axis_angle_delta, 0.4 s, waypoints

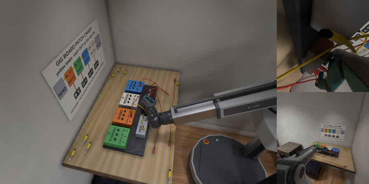R 717 10 84, -13 -97 -20, 99 -12 -8, 8, tips 17 29 104, 18 67 105, 7 35 84, -9 31 78, -18 32 69. Base. Camera 541 708 902, 24 -65 -72, -94 -34 -1

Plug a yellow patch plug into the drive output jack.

position: 0.2 1.3 0.5; rotation: 0.48 -0.27 0.83 1.2; gripper: 1.0; thumb: 0.0 -0.1 0.0; index: -0.1 0.0 0.0; middle: -0.1 0.1 0.2; ring: 0.0 0.0 -0.1; little: 0.0 0.0 0.1
base: 0.0 0.0 0.0
